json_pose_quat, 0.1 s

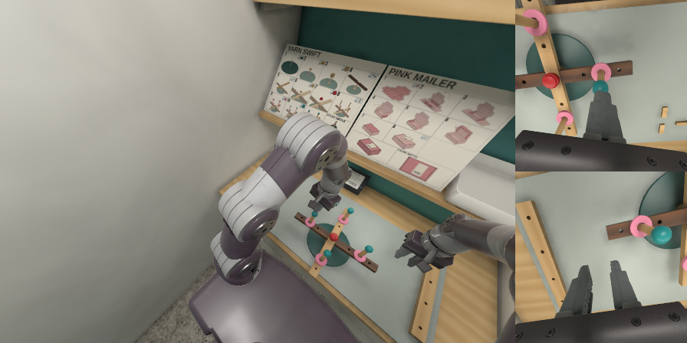R 455 -184 197, 1 0 -100, -4 100 0, 28. L 413 121 198, 1 0 -100, 24 97 0, 0. Base. Camera -1 54 814, 47 46 -75, 70 -72 0
{"right": {"position": [0.455, -0.184, 0.197], "rotation": [0.003, -0.018, 1.000, -0.002], "gripper": 0.028}, "left": {"position": [0.413, 0.121, 0.198], "rotation": [0.003, 0.121, 0.993, 0.002], "gripper": 0.000}, "base": [0.000, 0.000, 0.000]}

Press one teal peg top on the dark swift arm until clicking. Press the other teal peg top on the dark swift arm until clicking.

{"right": {"position": [0.441, -0.136, 0.202], "rotation": [0.000, -0.084, 0.996, 0.002], "gripper": 0.000}, "left": {"position": [0.414, 0.121, 0.198], "rotation": [0.002, 0.121, 0.993, 0.002]}}
